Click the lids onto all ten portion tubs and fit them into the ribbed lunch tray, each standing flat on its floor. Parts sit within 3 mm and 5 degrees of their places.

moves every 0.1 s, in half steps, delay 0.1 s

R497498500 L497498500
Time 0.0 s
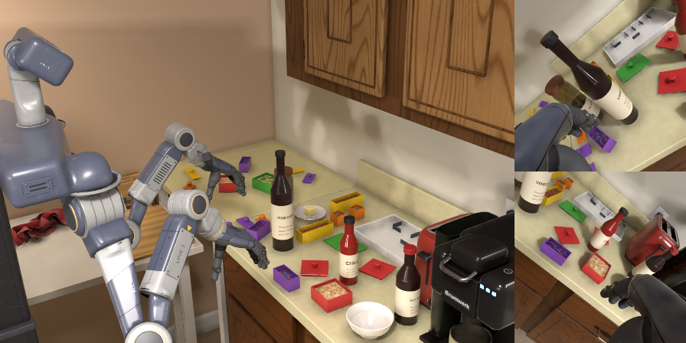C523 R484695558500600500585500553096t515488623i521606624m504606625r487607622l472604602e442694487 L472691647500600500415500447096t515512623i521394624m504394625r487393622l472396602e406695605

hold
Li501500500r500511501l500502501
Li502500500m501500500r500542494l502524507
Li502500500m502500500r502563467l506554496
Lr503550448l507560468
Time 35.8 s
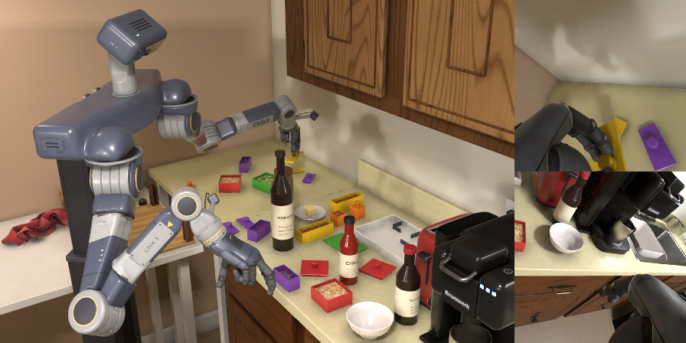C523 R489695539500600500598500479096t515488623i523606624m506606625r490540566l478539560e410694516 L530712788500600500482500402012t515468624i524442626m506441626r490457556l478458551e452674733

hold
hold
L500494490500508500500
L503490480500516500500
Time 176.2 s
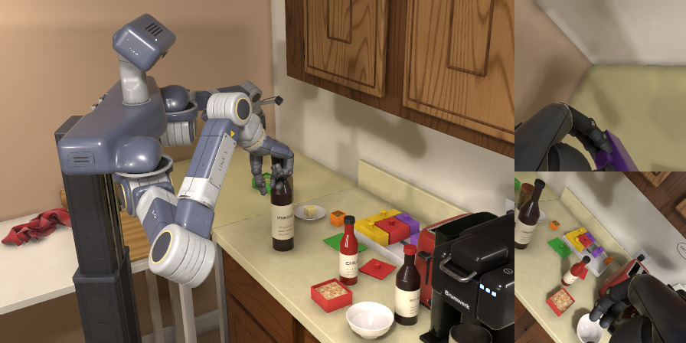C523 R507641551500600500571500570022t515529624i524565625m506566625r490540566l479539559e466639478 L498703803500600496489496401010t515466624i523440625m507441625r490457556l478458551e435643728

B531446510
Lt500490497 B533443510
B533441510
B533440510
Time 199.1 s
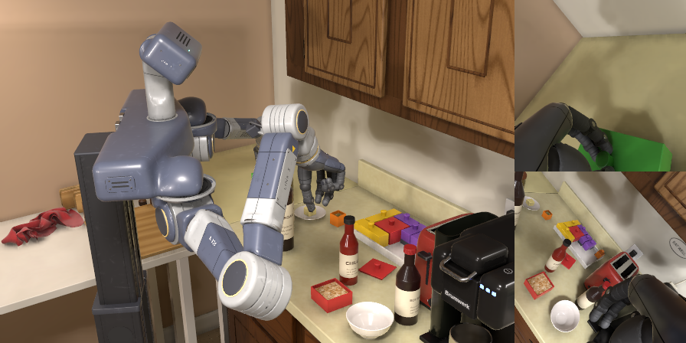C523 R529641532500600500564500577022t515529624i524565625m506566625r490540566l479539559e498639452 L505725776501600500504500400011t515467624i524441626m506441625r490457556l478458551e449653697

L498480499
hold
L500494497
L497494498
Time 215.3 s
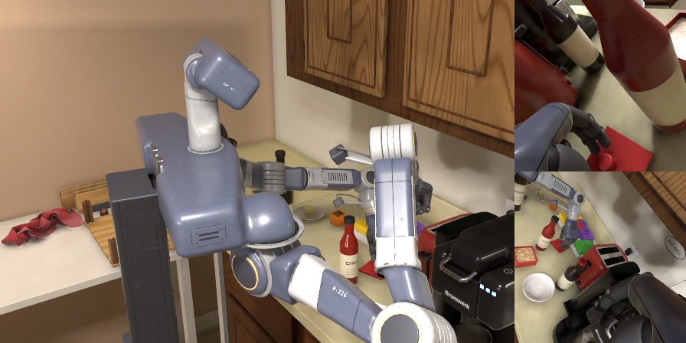C523 R564641501500600500544500590022t515529624i524565625m506566625r490540566l479539559e552639417 L580737627500600500467500594028t514475624i524432625m506431625r490460566l478461559e503671634

L498500499
hold
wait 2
Lt501494500i500504500m500504500
hold
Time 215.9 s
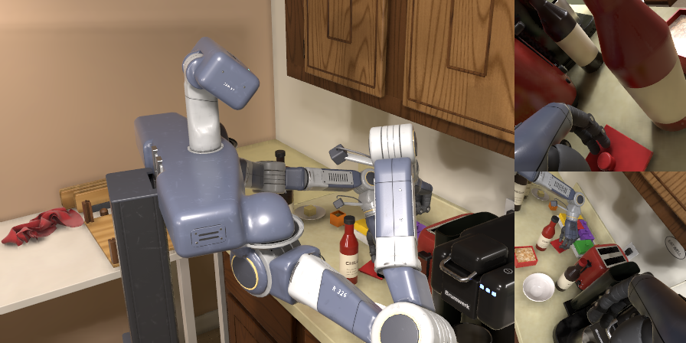C523 R564641501500600500544500590022t515529624i524565625m506566625r490540566l479539559e552639417 L581738627500600500467500594028t514474624i524432625m506431625r490460566l478461559e504671633

Li500504500m500504500
Lt500496500i500505500m500504500
Lt500496500m500504500
Lt500496500i500505500m500504500
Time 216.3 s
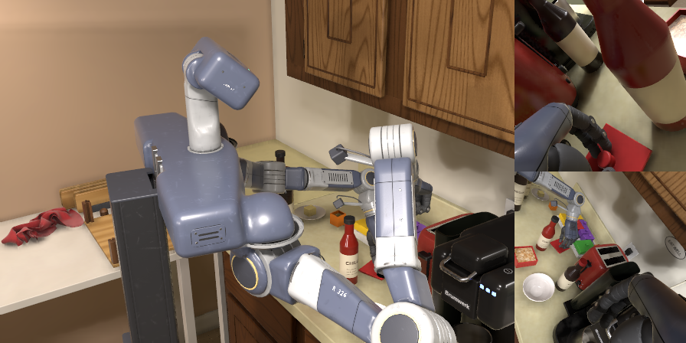C523 R564641501500600500544500590022t515529624i524565625m506566625r490540566l479539559e552639417 L581738627500600500467500594016t515468625i524438625m506437625r490460566l478461559e504671633

Lt500501500i499500500m500504501
Lt500497499i499502499m501500500
Lt500492498i499504499m500501499r500500499l501500499
Lt501487497i499506499m500503498r500500497l501500497
L497494500t501491498i499505499
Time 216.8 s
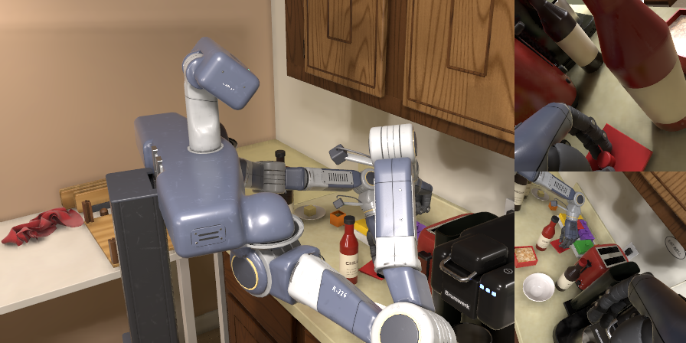C523 R564641501500600500544500590022t515529624i524565625m506566625r490540566l479539559e552639417 L581738627500600500467500594014t515467625i524439626m507439625r490460565l479461559e504671633

L498484499r500500497l501500497
L502470494501498498500i499506498r500500497
L509458489501494498500l500500498
L517446478500488500500i499505498r500500497l500500498
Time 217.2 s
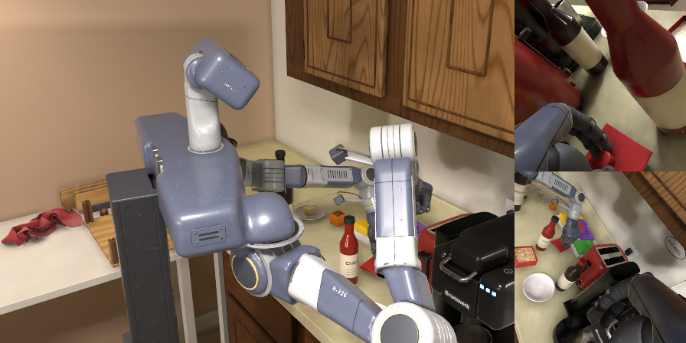C523 R564641501500600500544500590022t515529624i524565625m506566625r490540566l479539559e552639417 L581734626500600500466500594013t515467625i524439626m507439625r491460561l479461555e503670634

L526436464500480500500
L518438451502472501500t501491497r499499498l500499498e486484515
L499448443502470501500e467488520
L479458436500470500500e454498520
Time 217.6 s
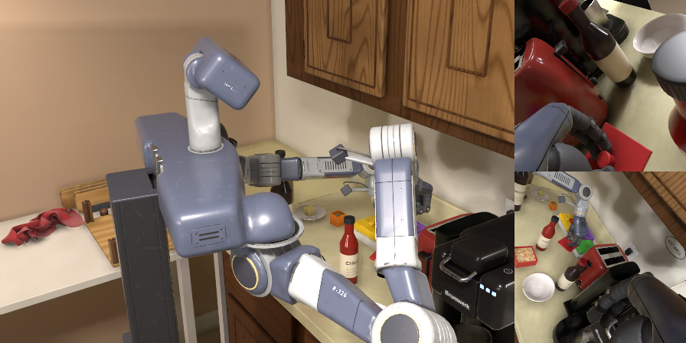C523 R564641501500600500544500590022t515529624i524565625m506566625r490540566l479539559e552639417 L586721618499600501450499587013t515467625i524439625m507439625r490460559l479460553e501667637

L469464430498470499500r500499498l500499499e454500517
L464468426498470499500t501490497i499506498m499504498
L465470424499470502500t502489497m499505498r500499499l500499499
L463476430499470502500t502488497r500499499l500499499
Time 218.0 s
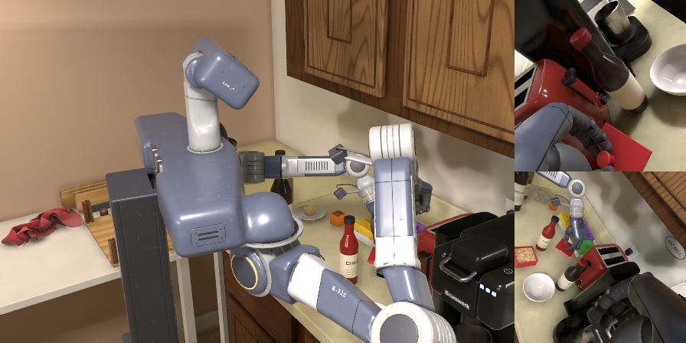C523 R564641501500600500544500590022t515529624i524565625m506566625r490540566l479539559e552639417 L579713602500600501432499573013t515467624i524439625m506439625r490459557l478459552e490666641

L460482441500468500500
L454488451499466502500r500498499e473492509
L450496463499466502500e467494510
L446504478499466502500
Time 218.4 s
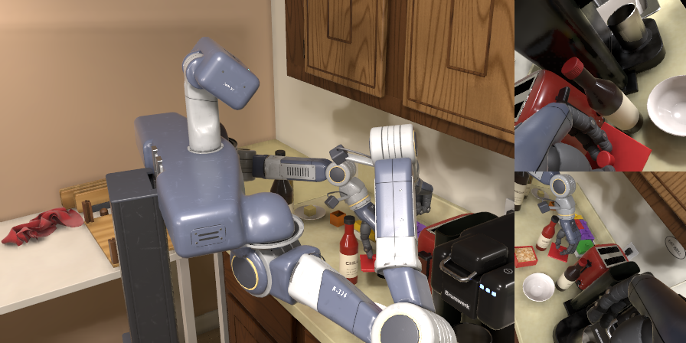C523 R564641501500600500544500590022t515529624i524565625m506566625r490540566l479539559e552639417 L570710590499600501416498554012t515466625i524439625m506439625r490457556l478458551e484664643

L443510488499466502500
L441516497500466500500
L442520503500466500500
L443522508499468502500
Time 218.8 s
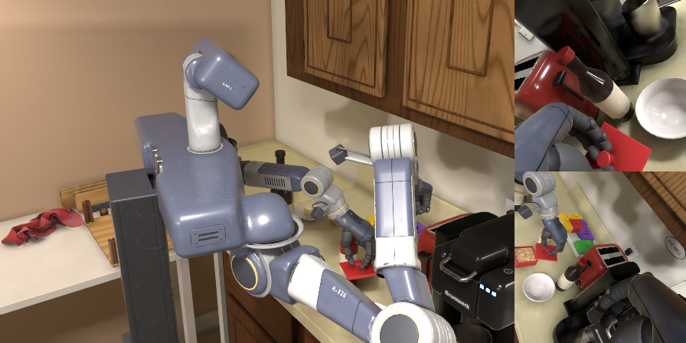C523 R564641501500600500544500590022t515529624i524565625m506566625r490540566l479539559e552639417 L558713588499600500405499531012t515466625i524439625m506439625r490457556l478458551e473668643

L445522512500468503500
L450522512502472501500
L461520510500480500500
L471518508500486500500
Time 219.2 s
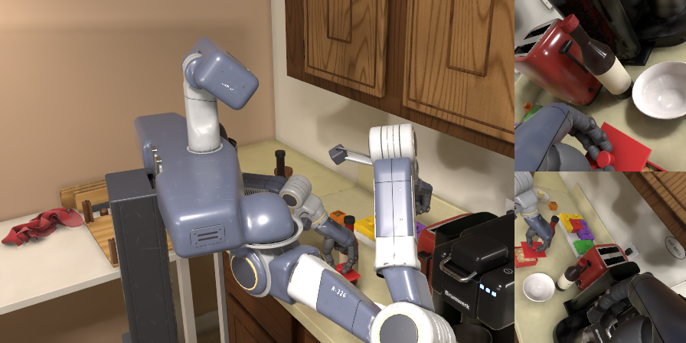C523 R564641501500600500544500590022t515529624i524565625m506566625r490540566l479539559e552639417 L547718590498600499400498509012t515466625i524439625m506439625r490457556l478458551e459674639

L479516507502490501500
L488510503502494501500t500488496
L494504501
hold
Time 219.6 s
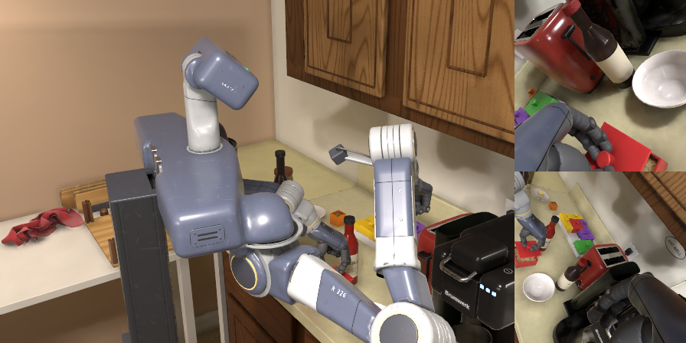C523 R564641501500600500544500590022t515529624i524565625m506566625r490540566l479539559e552639417 L544721592498600500400498502012t515466625i524439625m506439625r490457556l478458551e453677636

hold
Lt501490497m500504498
Lt501492498i499505499m500503499
L499500502
hold
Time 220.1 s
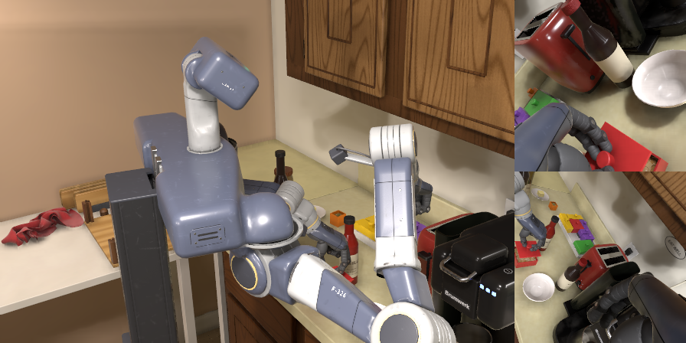C523 R564641501500600500544500590022t515529624i524565625m506566625r490540566l479539559e552639417 L544721592498600500400498502012t514466624i524439625m506439625r490457556l478458551e453677636

hold
hold
L497502498499496502500
L494504498499492504500
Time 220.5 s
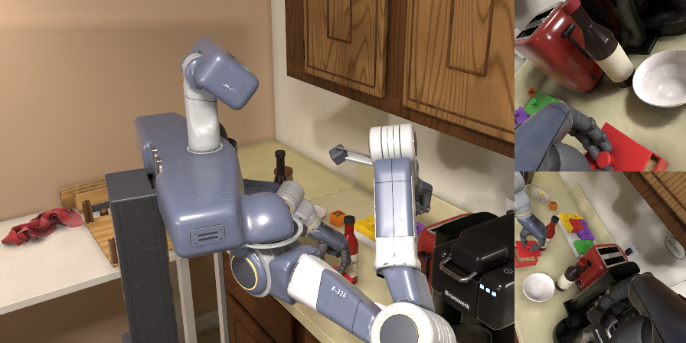C523 R564641501500600500544500590022t515529624i524565625m506566625r490540566l479539559e552639417 L544721592498600500400498501013t514467625i524439626m506439625r490457556l478458551e453677636

L496512499499492504500
L498520499500496503500e506504499
L498522499
L497520500
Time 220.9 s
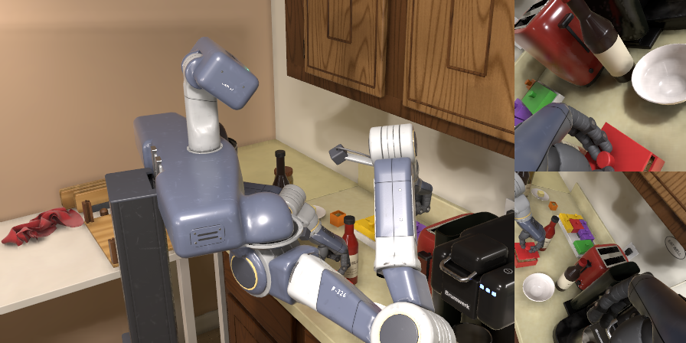C523 R564641501500600500544500590022t515529624i524565625m506566625r490540566l479539559e552639417 L543725592495600499400495497013t514467625i524439626m506439625r490457556l478458551e454679635

L497516500
L498512499
L498508499
L497508500
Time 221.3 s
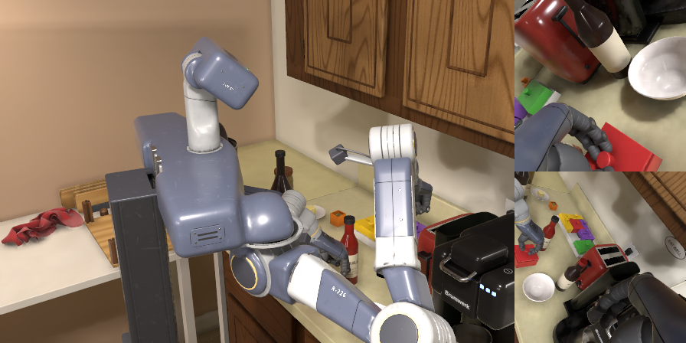C523 R564641501500600500544500590022t515529624i524565625m506566625r490540566l479539559e552639417 L543728592495600499400495497013t514467625i524439626m506439625r490457556l478458551e453679635

L497508500
L498508499
L498506499
Lt502491497
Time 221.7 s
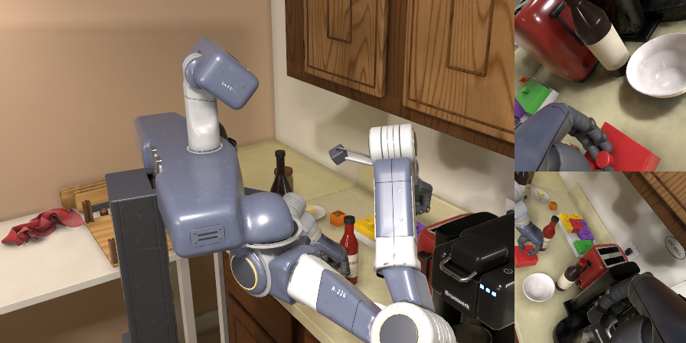C523 R564641501500600500544500590022t515529624i524565625m506566625r490540566l479539559e552639417 L543730592495600499400495497012t514466625i524440625m506439625r490457556l478458551e453680634

Lt502490497m500504498
Lt502489497i500505499
hold
L497508500i499505498
L497516500t502488496
L497522500
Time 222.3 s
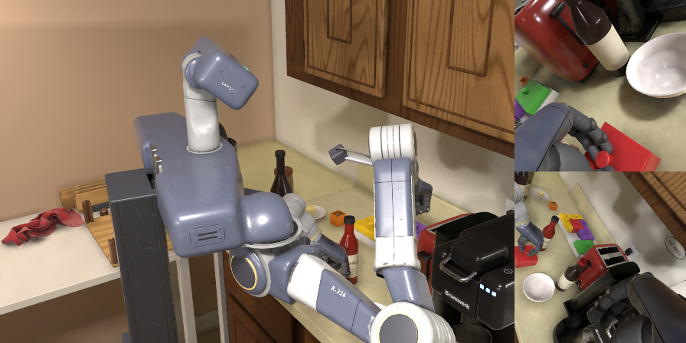C523 R564641501500600500544500590022t515529624i524565625m506566625r490540566l479539559e552639417 L543730592496600499400496497011t515467624i524441625m506441624r490457556l478458551e453680634

L497526500
L496528502
L496528502
hold
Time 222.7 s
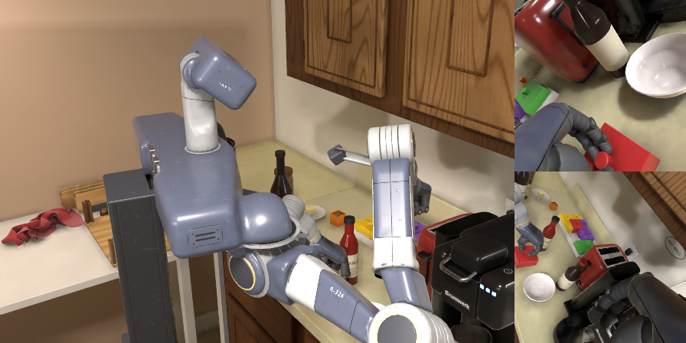C523 R564641501501600500544500590022t515529624i524565625m506566625r490540566l479539559e552639417 L543731591497600499400497497011t514467624i523441624m506441624r490457556l478458551e452681633

hold
L496520502
L496510502
L496500502
L496488502
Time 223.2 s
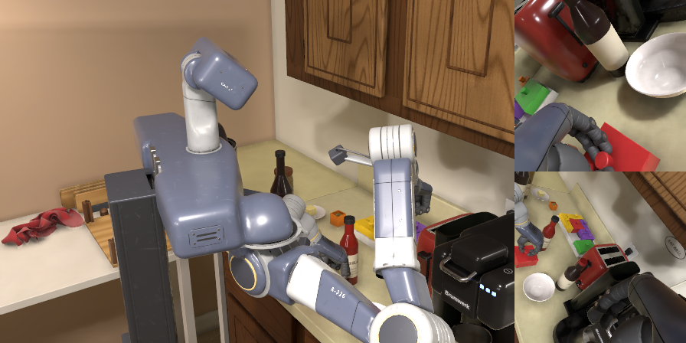C523 R564641501500600500544500590022t515529624i524565625m506566625r490540566l479539559e552639417 L543731591496600499400495497011t514467624i523441624m506441624r490457556l478458551e453681634

L497478500
L497470498t500493498m500503499
L497466498
L498468499
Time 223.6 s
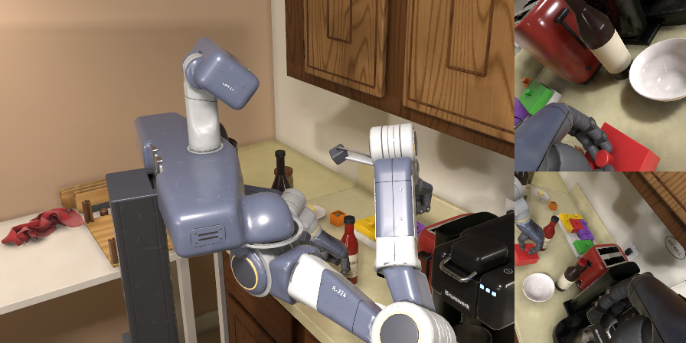C523 R564641501500600500544500590022t515529624i524565625m506566625r490540566l479539559e552639417 L543726592495600499400495497011t515466624i524440625m506440624r490457556l478458551e453679635

L498474499
L497482500t501491498
L497490500t501490497i499506498m500504498
Lm500505498
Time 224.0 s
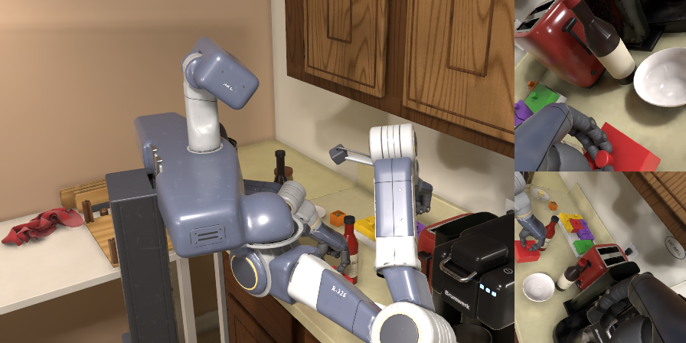C523 R564641501500600500544500590022t515529624i524565625m506566625r490540566l479539559e552639417 L543721592495600499400495497011t515466624i524440625m506440624r490457556l478458551e455678636

hold
hold
L507490495500498500500
L516482490500496500500
L529474482500494500500
